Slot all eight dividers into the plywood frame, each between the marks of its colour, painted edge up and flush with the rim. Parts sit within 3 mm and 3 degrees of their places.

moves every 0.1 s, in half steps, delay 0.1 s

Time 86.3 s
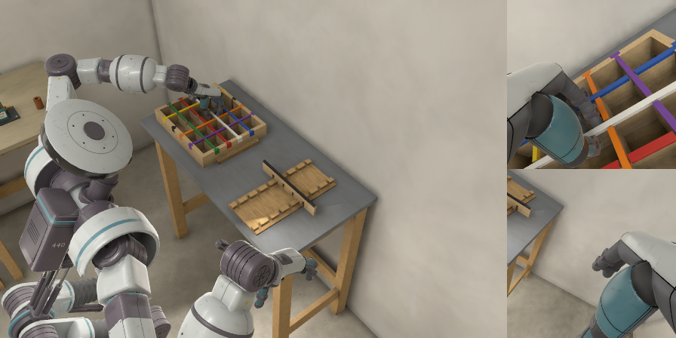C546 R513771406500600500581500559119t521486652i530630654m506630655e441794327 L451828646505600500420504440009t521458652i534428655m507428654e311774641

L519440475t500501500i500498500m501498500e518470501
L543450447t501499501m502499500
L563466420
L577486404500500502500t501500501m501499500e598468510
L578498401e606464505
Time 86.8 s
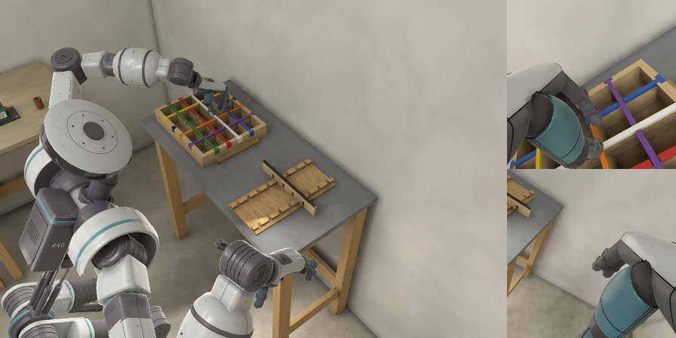C546 R512770406500600500581500559119t521486652i530630654m506630655e441794327 L459816636505600500420504440015t521460653i534424655m508425654e321767642

L576502402e607468500
L574500402500500502500e611472496
L574500402e616474489
L576502402e617476483
L576502402498500500500e614476477
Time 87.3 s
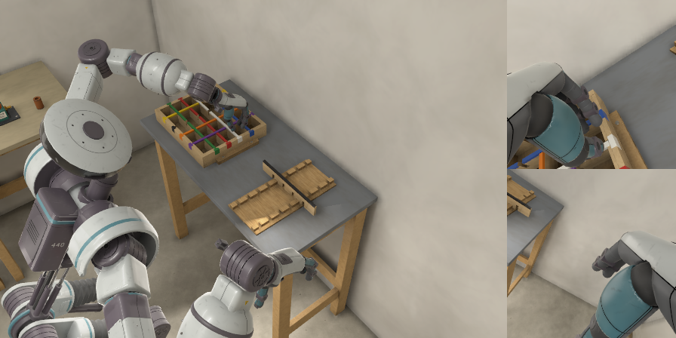C546 R512771406500600500581500559119t521486652i530630654m506630655e440794327 L479816609503600500420503440016t521460653i534424655m509424654e350759642

L576500402e617482471
L574500402e614482465
L574502402500500500500e613484459
L576500402e612488453
L575502404500500502500e606490450
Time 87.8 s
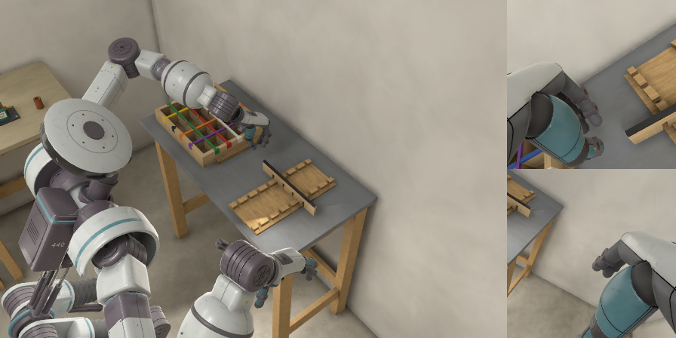C546 R513770406500600500581500559119t521486652i530630654m506630655e440794327 L499816583503600499420502440016t521460653i534424655m509424654e381753633

L565500418e590488450
L553500432e570492457
L537500450e552500468
L526500468e531498479
L514500484
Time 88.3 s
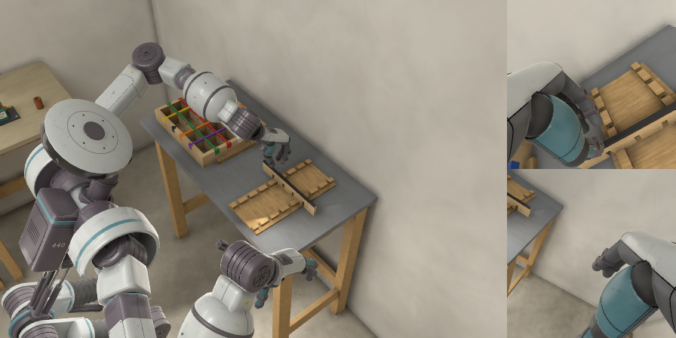C546 R513771406500600500581500559119t521486652i530630654m506630655e441794327 L515816562501600500420501440016t522460653i534424655m509424654e404751620

hold
hold
hold
L500512500
L502524498
